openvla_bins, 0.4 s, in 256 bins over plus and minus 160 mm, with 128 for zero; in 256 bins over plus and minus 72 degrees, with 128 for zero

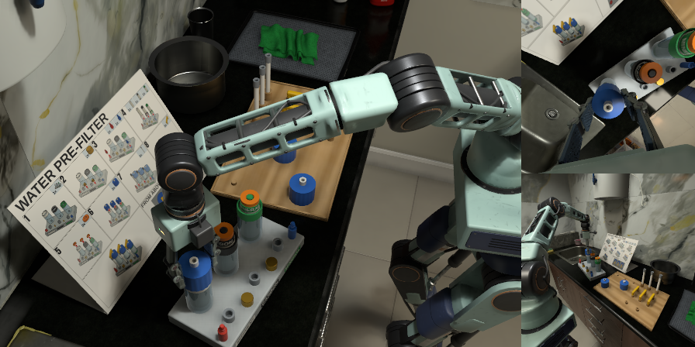R -119 168 1074, 0 66 75, 77 -48 42, 58. Base. Camera 1082, 0 -66 -75

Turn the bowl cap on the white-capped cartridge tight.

128 128 128 128 180 188 91 128 128 128
